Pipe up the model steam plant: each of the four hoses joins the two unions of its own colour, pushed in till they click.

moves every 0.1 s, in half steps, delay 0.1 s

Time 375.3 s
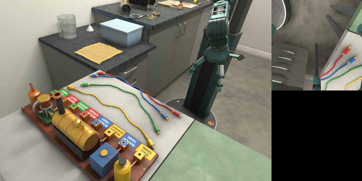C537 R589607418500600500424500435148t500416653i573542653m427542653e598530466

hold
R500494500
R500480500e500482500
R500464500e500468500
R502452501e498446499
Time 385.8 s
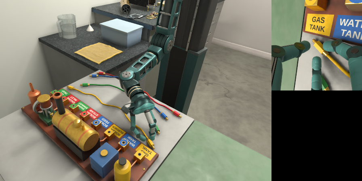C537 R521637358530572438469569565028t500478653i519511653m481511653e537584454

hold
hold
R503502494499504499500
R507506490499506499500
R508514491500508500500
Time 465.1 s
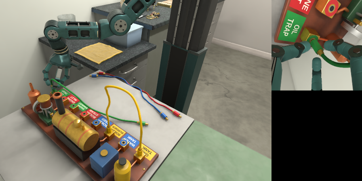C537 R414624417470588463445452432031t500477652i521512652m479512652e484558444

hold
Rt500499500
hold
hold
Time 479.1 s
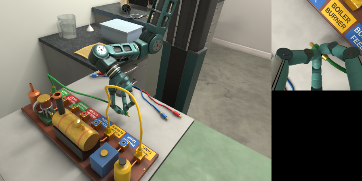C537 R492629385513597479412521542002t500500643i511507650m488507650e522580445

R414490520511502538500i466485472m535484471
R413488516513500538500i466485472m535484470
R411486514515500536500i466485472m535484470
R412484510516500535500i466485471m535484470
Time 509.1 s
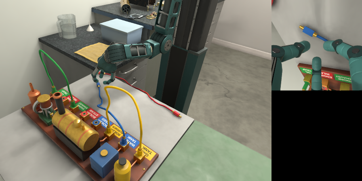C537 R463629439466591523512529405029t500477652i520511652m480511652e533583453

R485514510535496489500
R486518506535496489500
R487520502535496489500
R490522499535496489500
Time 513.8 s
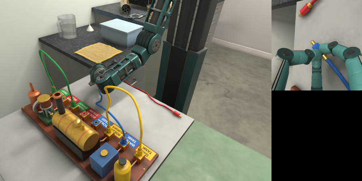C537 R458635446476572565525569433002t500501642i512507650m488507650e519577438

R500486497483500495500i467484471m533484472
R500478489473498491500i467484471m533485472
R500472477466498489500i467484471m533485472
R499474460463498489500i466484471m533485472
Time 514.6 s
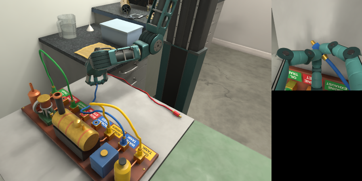C537 R459628428488596526535528411002t500501642i512507650m488507650e521579442

R504494418462496488500i466484470m533485471
R505494416462496488500i466484470m534485471
R508492414462498488500t500500501i466484470m534485472
R511490414463498487500i466484470m534485471
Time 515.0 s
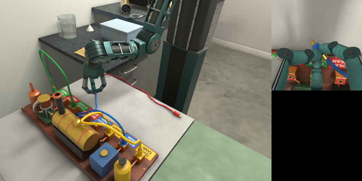C537 R460627409496600498539500408002t500501642i512507650m488507650e518577438

R512488412463498487500i465484469m534485471
R515488415463498487500i465484469m534485471
R515486418462500485500i465484469m534485471
R517484425463500484500i465484469m534485471
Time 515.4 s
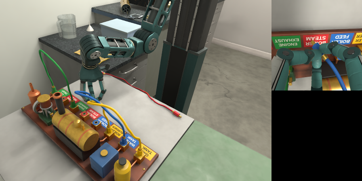C537 R464625390506596471538471412002t500501642i512507650m488507650e515575435

R517484428463500484500i465484469m534485471
R516492437462500485500t500499501i465484468m534485470
R512498450464500485500i465484468m534486470
R508504469469500486500t500499502i465484468m535486470
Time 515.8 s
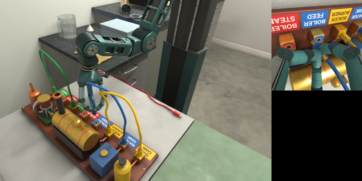C537 R467622376517583447533445423002t500500642i512507650m488507650e513574436

R503508486472500489500i465484468m535486470
R503510497480500492500i465484468m535486470
R501506501486500495500i464484468m535486470
Ri464484468m535486470
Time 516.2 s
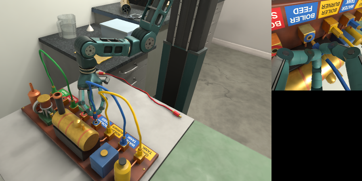C537 R468623374522573435529432433002t500500643i512507650m488507650e513576439

Rt500499502i464484468m535486470
R499500499500500500500i464484468m535486470
Rt500498502i464484468m535486470
R500500500i464484467m535486469
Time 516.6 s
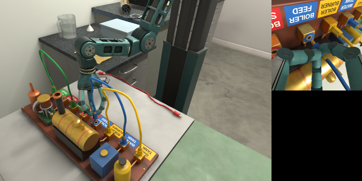C537 R468624374522572434529431434002t500500643i512507650m488507650e513576439

Ri464484467m535486469
Ri464484467m535486469
Ri464484467m535486469
R501500501i464484467m535486469
Ri464484467m535486469
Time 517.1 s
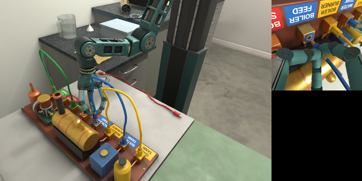C537 R468624374522572434529431434002t500500643i512507650m488507650e513576439

Ri464484467m535486469
Ri464484467m535486469
Ri464484467m535486469
R500502500i464484467m536486469
R499506499t500498502i464484467m536486469
R499510499i463484466m536486469
R501510499i463484466m536486469
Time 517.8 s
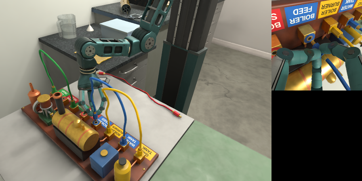C537 R468624374522572434529431434002t500499643i512507650m488507650e513576439

R501510499i463484467m536486469
R500510500i463484466m536486469
R500512500i463484466m536486469
R501514501i463484466m536486469
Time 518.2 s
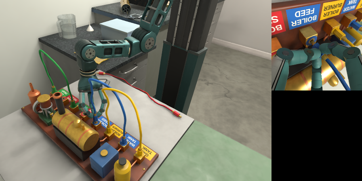C537 R468627373522572434529431434002t500499644i512507650m488507650e513576439

R501512501i463484466m536486469
R500512500i463484466m536486469
R500510500i463484466m536486469
Ri463484466m536486469
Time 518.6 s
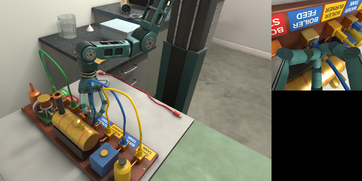C537 R468628374522572434529430434002t500499644i512507650m488507650e513576439

Ri463484466m536486469
Ri463484466m536486469
R500506500i463484466m536486469
Ri463484466m536486469
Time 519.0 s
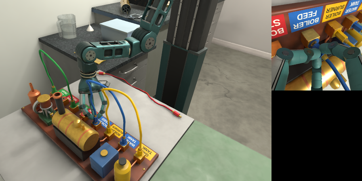C537 R468628374522572434529430434002t500499644i512507650m488507650e513576439

R500504500t500499501i479491486m520492487
R500500500t500499500i499500500m501500500
R500498500i501500500m499500500
Rt500498500i501501500m499501500
Rt500497500i501500499m499501499
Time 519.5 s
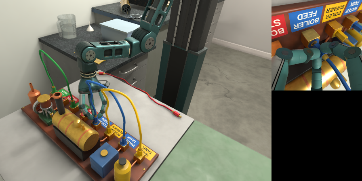C537 R468628374522572434529431434007t500498644i514508651m486508651e513576439

Ri501501499m499501499
R499496499504500501500t500489504i506503500m494503500
R500492497511500503500t500485507i507504502m492504502
R501488496521500504500t500485506i505503502m494503502
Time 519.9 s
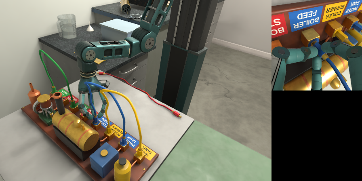C537 R468627374521575437530434431021t500487648i519511651m481511651e513575438

R501482493530500506500t500490504m498501502
R503482491531502508500
R503484491530502506500t500497501
R503490494521500504500
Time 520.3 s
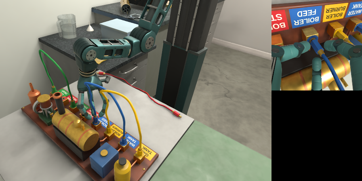C537 R468624373517587454532451419031t500477652i521512652m479512653e511572431

hold
R500500500
hold
hold
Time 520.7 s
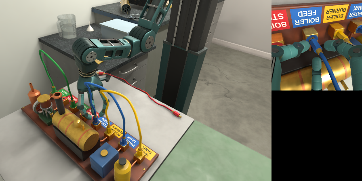C537 R468624372516589458532455417031t500476652i521512652m479512653e511571429

Rt500504501i496498501m505497500
hold
R501500499t500505500i496497500m505497500
Rt500506500i494497500m505497500
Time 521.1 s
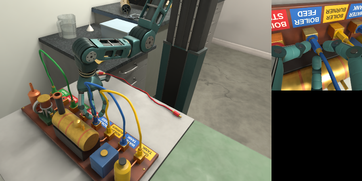C537 R468624372516589458532455417023t500480653i518510653m484509653e511571429

Rt500506500i495497500m505497500
Rt500505500i495497500m505497500
Rt500506500i494497500m505497500
Rt500505499i494497499m501499499
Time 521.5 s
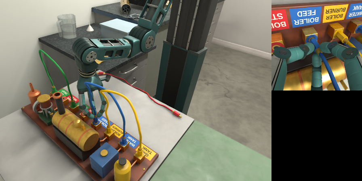C537 R469624372516589458532455417011t500487653i513507654m488507654e511571429

Rt500505500i499499499
Rt500506497i490494494m511494494
Rt500517490i476486483m525485483
Rt500526481i464480469m536480470
Rt500524483i467481472m533481473
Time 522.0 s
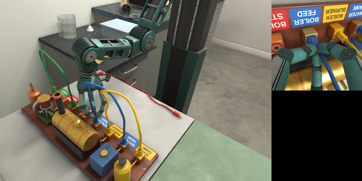C537 R469623372516589458532455417001t500495649i510506652m490506652e511571429

Ri467481472
Rt500520486i467481471m533481471
Ri466480470m534480470
R501500499t500521485i465480469m535480469
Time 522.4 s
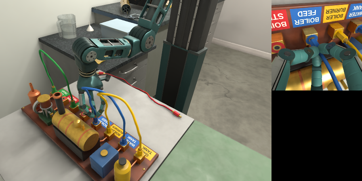C537 R468623372516589458532455417001t500496649i510506652m490506652e511571429

hold
Rt500522484i464479467m536479467
hold
hold
R500502497
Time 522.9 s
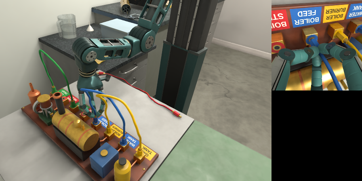C537 R468623372516589458532455417001t500496649i510506652m490506652e511571429

R500504497
R500508500
R500514500
R499520501501500499500
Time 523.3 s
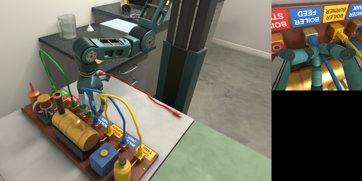C537 R468624372516589458532455417001t500496649i510506652m490506652e511571429

R499526501
R500532500504502499500
R500536500
R501532499504500499500
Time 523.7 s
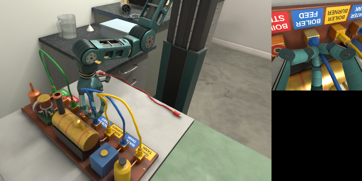C537 R468625373517589458532455417001t500496649i510506652m490506652e510570428

R501534499
hold
R501526499
R501516499503500500500
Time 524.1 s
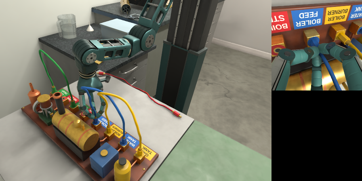C537 R468625373517589458532454417001t500496649i510506652m490506652e510570428

R501508499
R501502499500500500500
R500500500
hold
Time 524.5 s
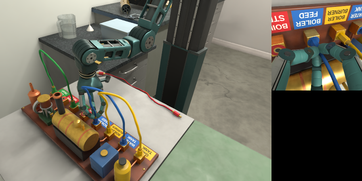C537 R468625373517589458532454417001t500496649i510506652m490506652e511571429

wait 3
R499500499
hold
hold
R499498499t500519486i467481471m533481471
R499496501500500503500t500504495i482490486m518490486
R496488516502502510500t500486502i503502498m497502498
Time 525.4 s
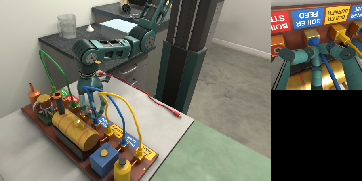C537 R468625373517589458532455417001t500496649i510506652m490506652e511571429

R494482535506502517500t500480504i511506500m489506500
R496474562510500524500t500480506i512507501m488507501
R503476583516494529500t500490502i509505502m490506502
R505484593522490529500m496502501
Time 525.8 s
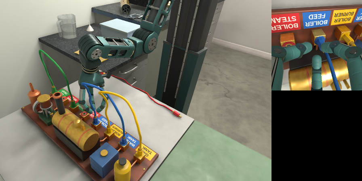C537 R467621382504593463538464415029t500477653i520511652m481511652e518576436

R503494595527488526500
R498502598530488523500
R492508603532488522500t500501500
R491512608531490519500
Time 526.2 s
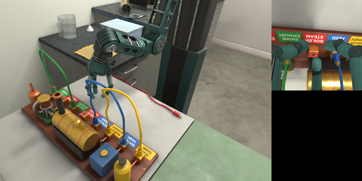C537 R467620403488597481550489414032t500475652i521512652m479512652e528581446

R489512609531492519500
R491512611533492518500
R494512608533490518500
R494512608534490519500
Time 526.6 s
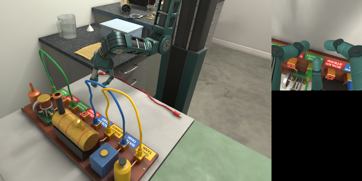C537 R464622427475597502555516418032t500476652i521512652m479512652e537584456

R494514608534490519500
R492514606534490519500
R494518605534490519500
R495524601534488519500
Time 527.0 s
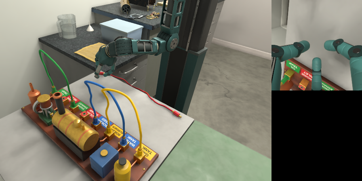C537 R462625451462589523557543430032t500476652i521512653m479512652e549584465

R495528595534488519500
R499532579533486518500
R504534562530484518500
R504532540524482518500
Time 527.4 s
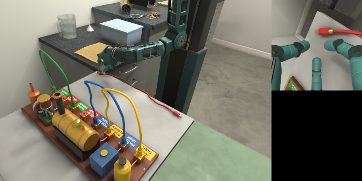C537 R461631470448576539557565449032t500476652i521512653m479512652e558582470

R502526521519484515500
R502518507513486512500
R501512501509490508500
hold
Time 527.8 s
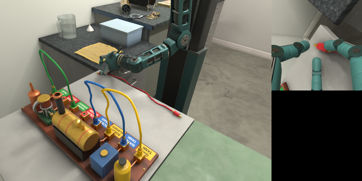C537 R461635474436565541554576464032t500476652i521512653m479512652e561582470

hold
hold
R494502503
R489506509
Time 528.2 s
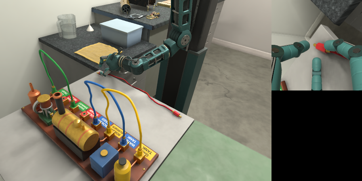C537 R461636474435564541554577466032t500476652i521512653m479512652e561582470

R487514510
R489518506
R493518504
R497516503
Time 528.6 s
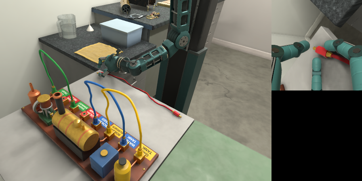C537 R459639476435564541554577465032t500476652i521512653m479512652e558583468

R499510501
R500506500
R500504500
hold
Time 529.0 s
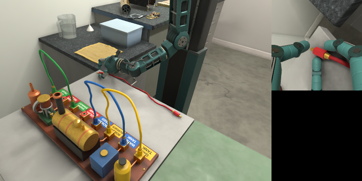C537 R459641476435564541554577466032t500476652i521512652m479512652e558583467

hold
Rt500504500i496497500m504498500
R501504499
Rt500504500i496497500m504498500
R500504500t500499500i499499500m501500500
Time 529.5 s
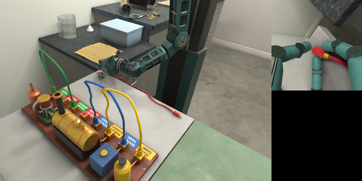C537 R459641476435564541554577465024t500480652i518510653m482510653e557583467

Rt500506497i490494495m510494495
Rt500516492i479488487m521488487
Rt500525485i469482476m531482476
Rt500521487i467481474m533481474
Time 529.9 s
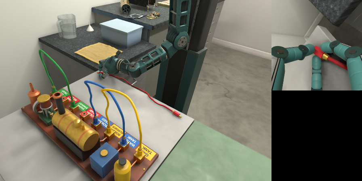C537 R459641476435564541554577465008t500496644i514508650m485508651e557583467

Rt500509494i470482476m531482476
Rt500500502i474485482m527485481
hold
Ri475486483m526485481
Rt500497503i479489486m522488485
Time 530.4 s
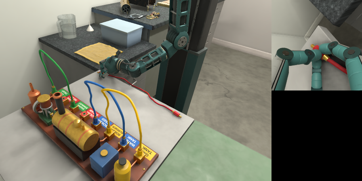C537 R459641476435564541554577465003t500501642i512507650m487507650e557583467

Rt500493505i483491490m518490489
Rt500490506i488494494m513493493
Rt500489506i494498498m507497497
Ri496498498m505497498
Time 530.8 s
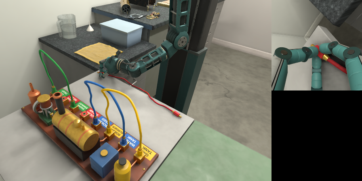C537 R459641476435564541554577465010t500491648i513507651m486508651e557583467

R500502500i495497498
R500498500t500499500
hold
Rt500499500i496498498m505497498
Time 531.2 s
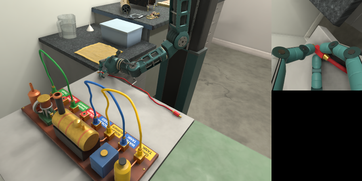C537 R459641476435564541554577465013t500488650i513508651m486508651e558583467

Rm504497498
hold
R500496500494506500500t500501500i495497498m506497497
R497492500489512497500
R494484494482520496500
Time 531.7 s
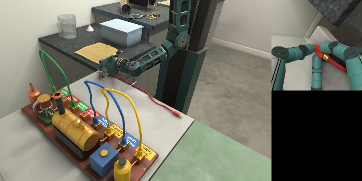C537 R459640476438566541553575460013t500488650i513508651m486508652e557583467

R493480490474524495500
R490474482472526495500
R485470475473526496500
R482466466474524495500
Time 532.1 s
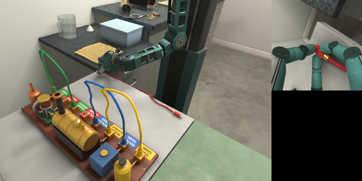C537 R457635472447576538546563438013t500488650i513508651m486508651e553583466

R481466462473524493500
R479468458472524495500
R479472455472524495500
R478478454472524492500
